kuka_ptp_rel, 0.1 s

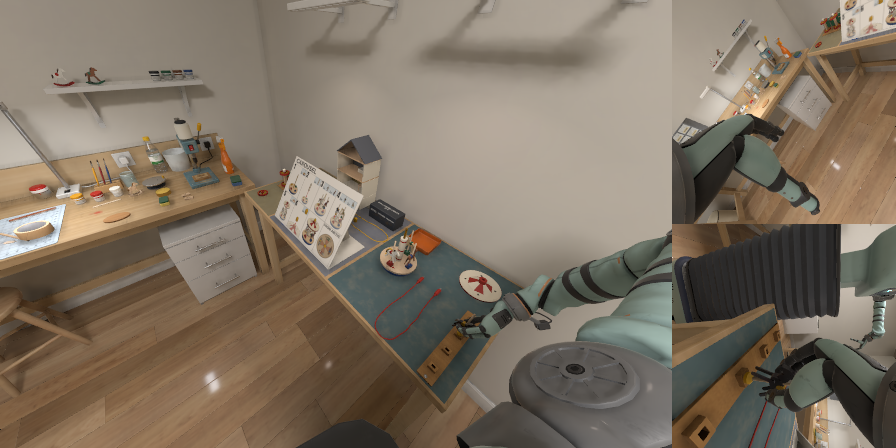R joints 43 101 -111 90 -8 69 -40, 226 -488 65, 54 22 -82, -29 95 6, 20, tips 13 23 105, 18 56 105, 3 56 106. L joints 90 112 -88 120 100 -57 49, 420 414 325, 0 0 -100, -100 0 0, 81, tips 13 10 103, 18 -89 104, 3 -90 105. Torso joints 331. Base. Camera 95 -36 653, 71 -33 -63, -40 -91 2

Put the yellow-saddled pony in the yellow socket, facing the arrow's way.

R: GRIP(13.1)
R: SET_thumb({thumb_x -0.1, thumb_y 3.0, thumb_z 0.0})
R: SET_index({index_x 0.0, index_y -2.5, index_z 0.0})
R: SET_middle({middle_x 0.0, middle_y -3.0, middle_z 0.0})
